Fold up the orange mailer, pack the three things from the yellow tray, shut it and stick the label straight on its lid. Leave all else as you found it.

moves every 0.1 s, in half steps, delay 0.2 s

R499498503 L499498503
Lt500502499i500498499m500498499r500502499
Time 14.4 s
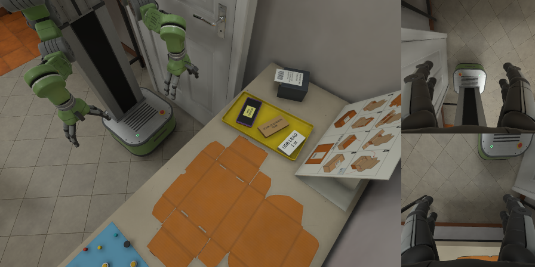C561 R382671356500600500563500578126t518426647i518574647m482574647r482426647e351636421 L468671409500600500437500422126t518574647i518426647m482426647r482574647e429624474

Lt500510495i500490495m500490495r500510495
Lt500519488i500480489m500480489r500520489
Lt500523483i500475484m500475484r500525484
Lt500518485i500480486m500480486r500520486
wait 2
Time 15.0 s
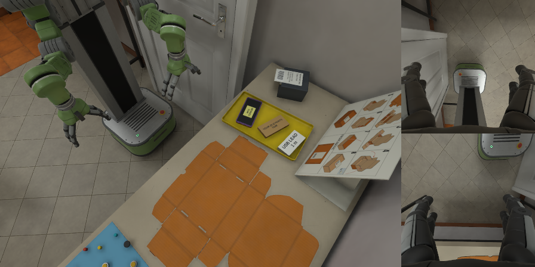C561 R382671356500600500563500578126t518426647i518574647m482574647r482426647e351636421 L468671409500600500437500422126t518599629i518401631m482401631r482599631e429624474

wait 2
Rt500498499i500503499m500503499r500497499
Rt500490495i500510495m500510495r500490495
Rt500481488i500520489m500520489r500480489
Rt500476483i500524484m500524484r500476484
Rt500481485i500520486m500520486r500480486
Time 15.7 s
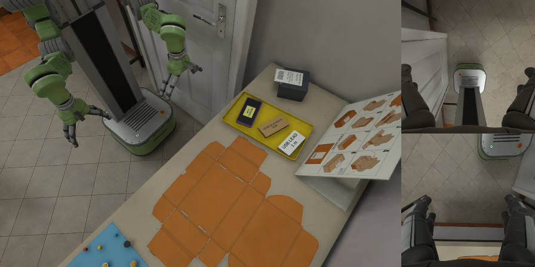C561 R382671356500600500563500578126t518417642i518582643m482582643r482418643e351636421 L468671409500600500437500422126t518601627i518398629m482398629r482602629e429624474

Rt500490491
hold
Ri500502498m500502498r500498498
hold
B502498500
B509494499
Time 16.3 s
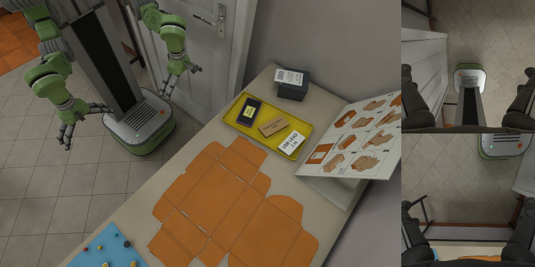C561 R382671356500600500563500578126t518399627i518602629m482602629r482398629e351636421 L468671409500600500437500422126t518601627i518398629m482398629r482602629e429624474

L500500500 B518487498
B527481497
B535475496
B542470495
B547466495
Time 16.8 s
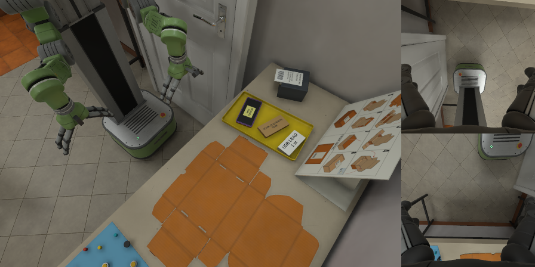C561 R384671346500600500564500577126t518399627i518602629m482602629r482398629e354636408 L470671399500600500436500423126t518601627i518398629m482398629r482602629e432624460

B551463494
B553462494
B554461494
B553462494
B551463494
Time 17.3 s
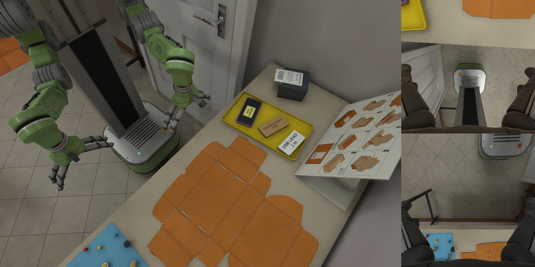C561 R390671309500600500565500576126t518399627i518602629m482602629r482398629e361636375 L477671359500600500434500424126t518601627i518398629m482398629r482602629e441624425

B547466495
B542470495
B536475496
B528480497
R500496506 B520486498
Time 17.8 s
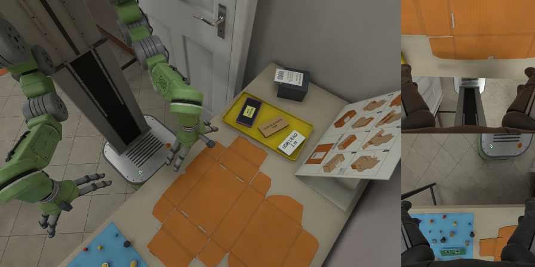C561 R394672281500600501567500574126t518399627i518602629m482602629r482398629e366636346 L482671329500600501433501426126t518601627i518398629m482398629r482602629e447624395

B511492498
hold
hold
hold
hold
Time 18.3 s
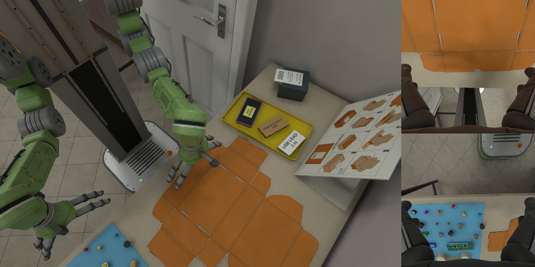C561 R395671272500600500567500574126t518399627i518602629m482602629r482398629e367636339 L484671321500600500433500426126t518601627i518398629m482398629r482602629e448624388

hold
R480508482494490513500t500502502i500497502m500497502r500503502 L528498495498500490500t500498502i500502502m500502502r500498502
R455514468489480528500t500508506i500491505m500491505r500509505 L557490497495502476500t500492507i500509505m500509505r500491505
R439512455486472540500t500512509i500487508m500487508r500513508 L578482497493502466500t500488510i500513508m500513508r500487508
R432510447484466547500t500510508i500487508m500487508r500513508 L593478496493502460500t500489509i500511507m500511507r500489507
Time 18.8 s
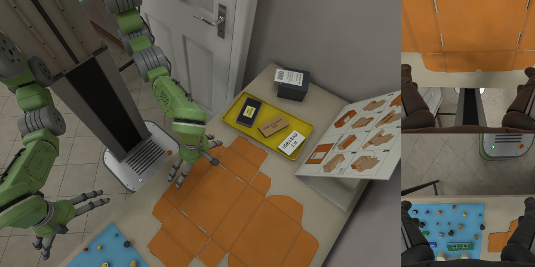C561 R391673269490599496561509579126t518401629i518598631m482598631r482402631e368637338 L490670320508600499432505427126t518599629i518400631m482400631r482600631e449624387

R432502441484464551500t500512509i500488509m500488509r500512509 L598470494491502456500t500488509i500511507m500511507r500489507
R437494437484462553500t500511508i500488508m500488508r500512508 L597464495491502456500t500488508i500511507m500511507r500489507
R445484436486460553500t500511507i500488507m500488507r500512507 L595458495493502455500t500488507i500513508m500513508r500487508
R453476435489460554500t500510506i500486506m500486506r500514506 L594452498493502454500t500490506i500512507m500512507r500488507
R465468437489462554500t500509504i500488504m500488504r500512504 L588444500493504454500t500492503i500511505m500511505r500489505
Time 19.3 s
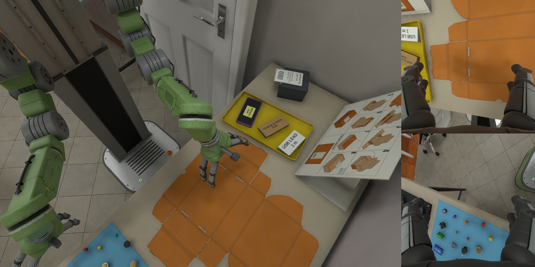C561 R374673253455586477525537589126t518418642i518582642m482582642r482418642e370640335 L514663318541591493436523427126t518582642i518416641m482416641r482584641e451627387

R475462437491460553500t500508502i500491502m500491502r500509502 L584438500494504453500t500494502i500511503m500511503r500489503
R485456435491460555500t500507500i500489500m500489500r500511500 L580432501494504453500t500494500i500511501m500511501r500489501
R494452436493460554500t500505500i500489500m500489500r500511500 L576426503494504453500t500496500i500512500m500512500r500488500
R508450439493460554500t500506500i500489500m500489500r500511500 L570422503496504452500t500495500i500511500m500511500r500489500
R520448441493460554500t500510500i500489500m500489500r500511500 L563416503496504450500t500493500i500511500m500511500r500489500
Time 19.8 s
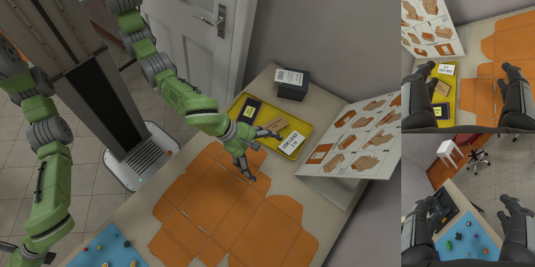C561 R366663234433555450472543586117t518431646i518564647m482564647r482436647e373643332 L539647317574566487448544427119t518569647i518434647m482434647r482566647e453630387

R531446443494462556500t500510500i500488500m500488500r500512500 L555410504497506449500t500491500i500511500m500511500r500489500
R541444445496462555500t500509500i500489500m500489500r500511500 L549406504499506449500t500491500i500511500m500511500r500489500
R551446450496462555500t500508500i500489500m500489500r500512500 L540404504501506448500t500491500i500511500m500511500r500489500
R561446453496462555500t500509500i500488500m500488500r500512500 L531402503503508447500t500491500i500511500m500511500r500489500
R571452457496462555500t500509500i500488500m500488500r500512500 L522398502506510444500t500491500i500511500m500511500r500489500
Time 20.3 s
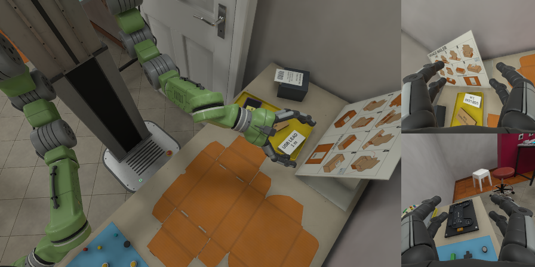C561 R374648217436519425428519567088t518444647i518548647m482548647r482452647e375644330 L555622317595527482469562428091t518558647i518451647m482451647r482549647e455633388

R580452462494464556500t500510500i500488500m500488500r500512500 L513396499510510443500t500491500i500512500m500512500r500488500
R586458468495464558500t500510500i500488500m500488500r500512500 L500398494513512441500t500491500i500512500m500512500r500488500
R590462473494464556500t500509500i500489500m500489500r500510500 L489404489517512440500t500490500i500512500m500512500r500488500
R595468480496466555500t500511500i500494500m500494500r500505500 L476416482524514439500t500491500i500505500m500505500r500495500
R600470487494466556500t500512500i500496500m500496500r500504500 L466430474528516440500t500489500i500506500m500506500r500494500
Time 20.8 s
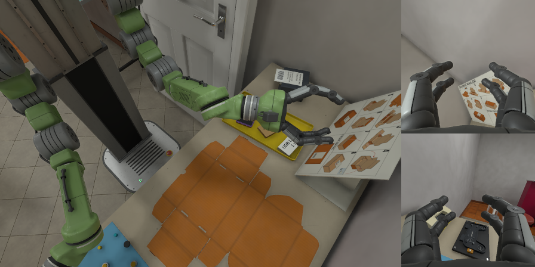C561 R398635205466487407411472537053t518460647i518529647m482529647r482471647e378645328 L558591315592474472503578438057t518542647i518469647m482469647r482531647e457637389

R603478494493466554500t500512500 L459450467534516444500t500488500
R604486498493468554500t500506499i500488497m500488497r500513497 L454468460537514447500t500498499i500503499m500503499r500497499
R604488502491470555500t500501500i500499500m500499500r500501500 L455492455543514451500t500491498i500515496m500515496r500485496
R604496509491470555500t500502500i500501500m500501500 L458516452547514456500t500497500i500501500m500501500r500499500
R605500515491470553500 L462536453550514459500
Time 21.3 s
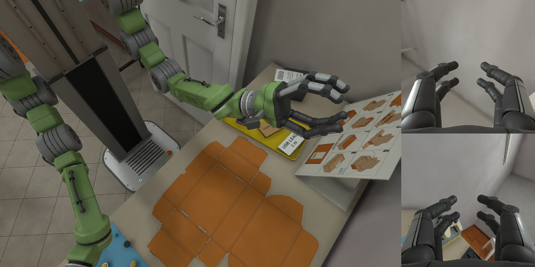C561 R424629202500474403426435518032t518473646i518521646m482521646r482479646e380645326 L548579305569448450535585460040t518531647i518474647m482475647r482525647e459643391

R604504519491470553500 L467554453555514464500t500498501
R602512525490470556500 L473572459557510469500
R598518531488470556500i500501500m500501500r500499500 L480586465558508473500
R595524534488470556500 L490596474556508478500
R592530537486470557500 L498598484553506482500
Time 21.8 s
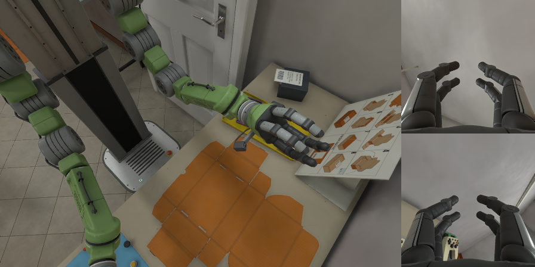C561 R453632206538475411463408510034t518475647i518524646m482524646r482476647e383645324 L539594291546462420560580497034t518525647i518475647m482475647r482524647e461648393

R587534541484470558500 L503602492552502486500
R581540542485470560500 L509602501551500489500
R571544545485470560500 L513600510550500491500e501490508
R564546548484472558500 L514598518549500494500e505490507
R555548547481472557500 L515596526545498495500e504496505
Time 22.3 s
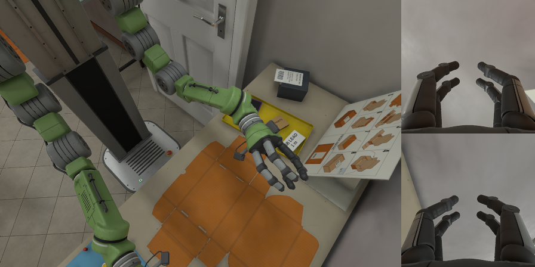C561 R479644218571496430517404522034t518475647i518525646m482525646r482475647e387652322 L540626288540503409572561534033t518525647i518475647m482475647r482525647e461647396

R545554543482472559500 L519594533545496495500e504498505
R535556540482472559500e510494492 L520592541546494497500e501494504
R526556539481472557500e517486489 L521590548544492498500e501496502
R516556535481474557500e510490494 L519586555542492499500e501498504
R505552530482476559500 L521578558543492500500
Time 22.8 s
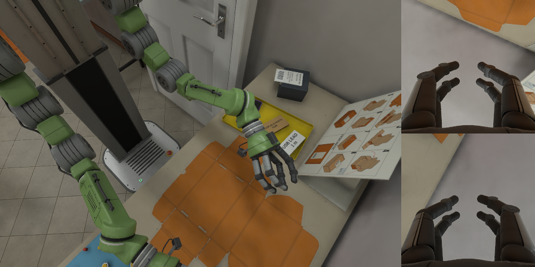C561 R491658228580524446552426544034t518475647i518525646m482525646r482475647e390650321 L545650296544536418572541556034t518525647i518475647m482475647r482525647e461647398

R494552528482476559500 L519576566543492500500
R486550525484476558500 L521570569543490500500
R476546520484476558500 L518568574543488500500
R469540514484478558500 L516558575541488501500
R468534510485482551500 L511542556530492501500
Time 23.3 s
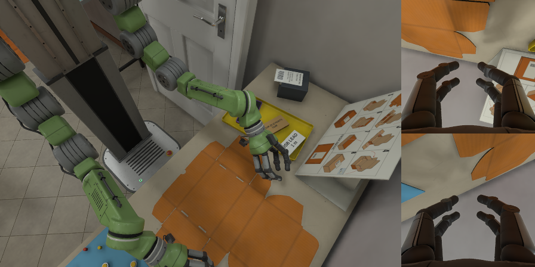C561 R490674236570557456567469567034t518475647i518525646m482525646r482475647e394647319 L551673314550564442567514573034t518525647i518475647m482475647r482525647e461647400

R473522508489486539500 L506520532517496500500
R483512505496492523500 L501508514
hold
L498498501
hold
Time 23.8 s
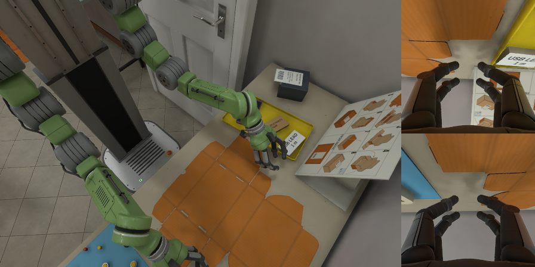C561 R483681238552575458563500578034t518475647i518525646m482525646r482475647e396645319 L554681325552574457563500577034t518525647i518475647m482475647r482525647e461647400

hold
hold
R499498503 L499496503
R498498505 L497496503
hold
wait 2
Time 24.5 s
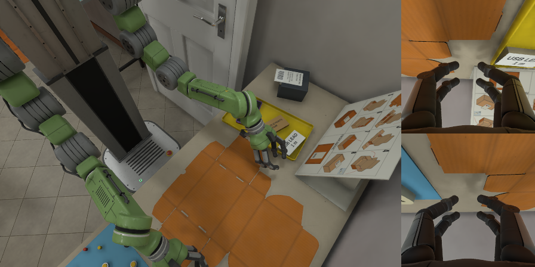C561 R483681239552575458563500578034t518475647i518525646m482525646r482475647e396645319 L553681326552574457563500577034t518525647i518475647m482475647r482525647e461647400

R494516502 L496516501
R489534504 L491536504
R486540508 L488540507
R484532513 L485532510
R474518521 L473518519
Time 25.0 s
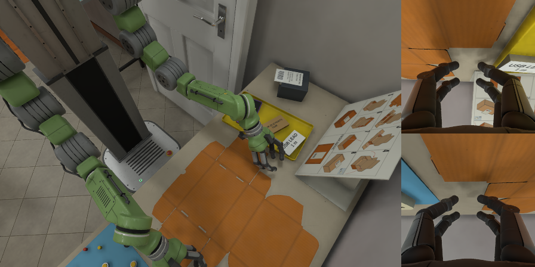C561 R481687239552575458563500578034t518475647i518525646m482525646r482475647e395647320 L552687326552574457563500577034t518525647i518475647m482475647r482525647e460649401

R460504530 L462504530
R450500537500502500500 L454500535
R445500541 L450500537500502500500
R443500541500502500500 L448502537
R443502541 L451502539
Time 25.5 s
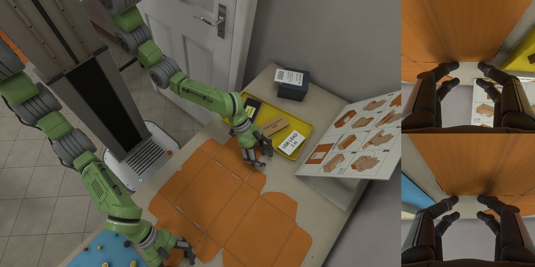C561 R469689248552574458564500577034t518475646i518525646m482525646r482475647e385653329 L541689334552574457564500577034t518525647i518475647m482475647r482525647e450653409

R445502541 L449502539503502501500
R445500541 L448502537
R443500541500502500500 L448502537500502500500
R443502541 L448502537i500499500
R445500541501502502500 L448502537500502500500
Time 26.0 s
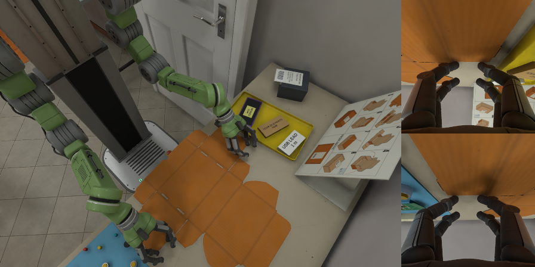C561 R456689258551574457565499576034t518475646i518525646m482525646r482475647e373658341 L528689343551574456565500576034t518525647i518475647m482475647r482525647e437656419

R445500541 L450502537
R452500536 L456502535
R460500530 L462500528500502500500
R480494514500502500500 L482494514t500501500
R500486500 L502488499
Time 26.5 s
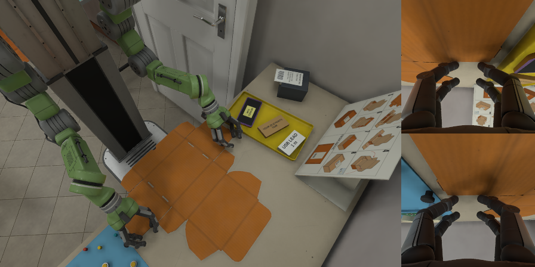C561 R442689268550575457566500576034t518475647i518525646m482525646r482475647e362659353 L516689352551574456566500575034t518525647i518475647m482475647r482525647e426657429

R512480491 L511482489
R515480488 L512480487
R508486493 L508484493
R502494499 L502492499
hold
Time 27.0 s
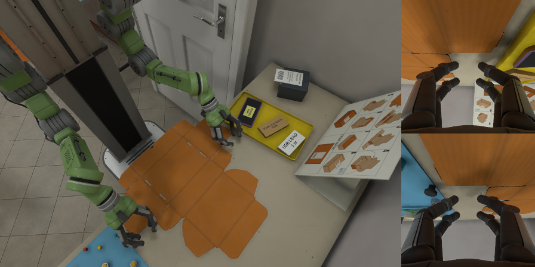C561 R444686267550575456566500575034t518475647i518525646m482525646r482475647e364658351 L518685351550574456566500575035t518526647i518475647m482475647r482525647e428656427

hold
hold
hold
hold
R498500501 L498500501
hold
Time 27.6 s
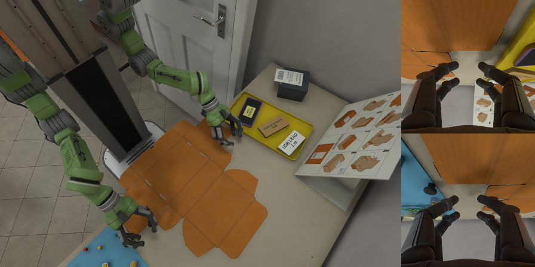C561 R444685267550575456566500575034t518475647i518525646m482525646r482475647e364658351 L518685351550574455566500575035t518526647i518475647m482475647r482525647e428656427

R498498501 L499500503
hold
hold
R500486500502498499500t500495500i500505500m500505500r500495500 L475498497t500505500i500495500m500494500r500506500
R500474500507496497500 L446498493499500498500t500510500i500489500m500489500r500511500
R501476502518492491500 L420498493t500515500i500484500m500484500r500516500
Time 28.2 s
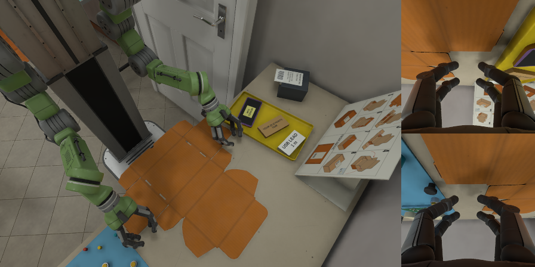C561 R444684266550575457566499575036t518474647i518526646m482526646r482474647e364658350 L516685350550574456566500575037t518526647i518474647m482474647r482525647e427656427

R501486502525490488500 L406498490497500497500t500517500i500482500m500482500r500518500
R503490501529488487500 L401498489497500497500t500518500i500481500m500481500r500519500
R504492500532488488500 L399500488497502497500t500515500i500485500m500484500r500516500
R506492498530488488500 L399500488497502497500
R504494499530488488500 L399500490
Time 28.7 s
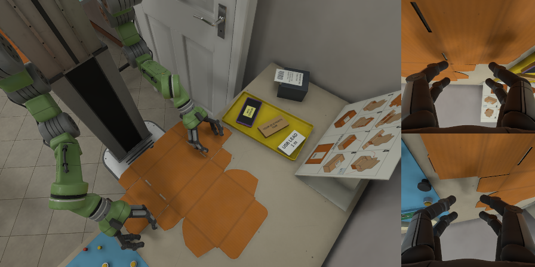C561 R445681267561576479558475578044t518470647i518530646m482530647r482470647e368655343 L491685347553572454566500575085t518551647i518450647m482450647r482550647e419654441

R502494499529488487500 L399500490497500499500
R502494499531488486500 L399500488497500497500i500499500
R504496499532488488500 L399498488
R506496498530486488500 L399500490497500499500
R503496497529488487500 L401500489497500497500
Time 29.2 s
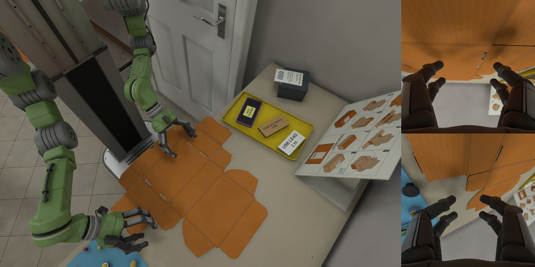C561 R447679267571569511543444571044t518470647i518530646m482530647r482470647e371650331 L461685344555569452566500575093t518555647i518446647m482445647r482555647e427652450

R503496497529488487500 L408500489
R504498499529488487500 L431500493
R504498499530488488500 L460500496500502500500
R506498498530488488500 L482500498
R506500498529488487500
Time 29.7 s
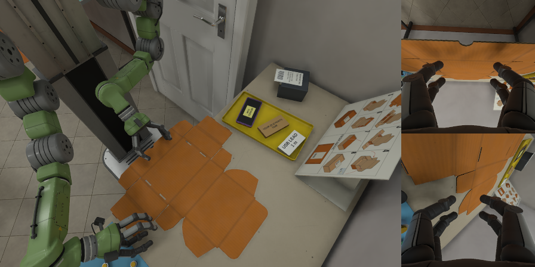C561 R448678267576555535529424558044t518470647i518530646m482530647r482470647e374646318 L444685342556567451566500575093t518555647i518445647m482445647r482555647e434653445

R506500498529488487500
R506500498530488488500
R506502498530488488500
R506502498529490487500
R506500498523492489500
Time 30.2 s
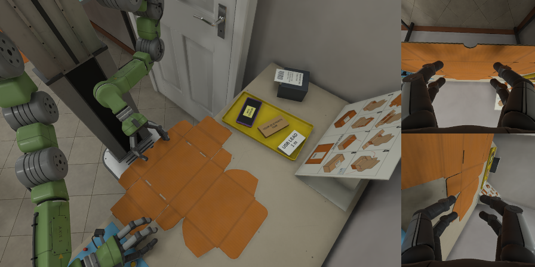C561 R450678267576532557513408536044t518470647i518530646m482530647r482470647e379639302 L443685341556567451566500575093t518555647i518445647m482445647r482555647e434653444

R504500499517492493500e515482456 Le500498500
R501500502509496496500
hold
hold
hold
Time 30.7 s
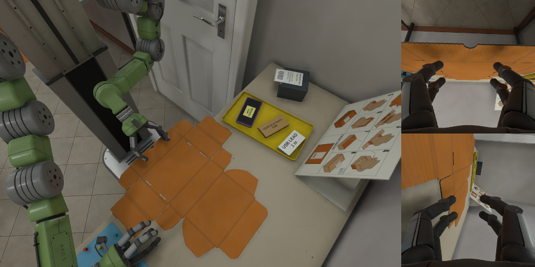C561 R451678266575519564505403523044t518470647i518530646m482530647r482470647e382635293 L443685341556567451566500575093t518555647i518445647m482445647r482555647e434653444

R501498502
hold
R503504501 L503506501
R506512500 L508520499
R508512499 L508530499
